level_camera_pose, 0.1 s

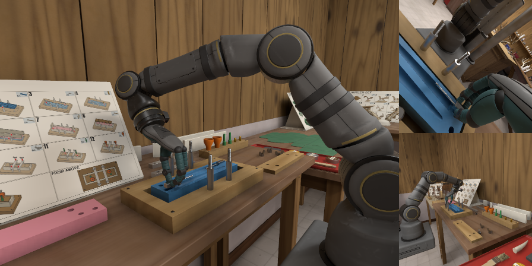R -57 179 445, 0 100 -7, 75 -4 -66, 6, tips 13 31 104, 20 49 105, 5 49 105. Base. Camera 238, 0 18 98, 100 1 0
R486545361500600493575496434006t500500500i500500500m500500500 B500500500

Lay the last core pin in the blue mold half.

R486546361499600493576496435000t500509497i499496498m500496498
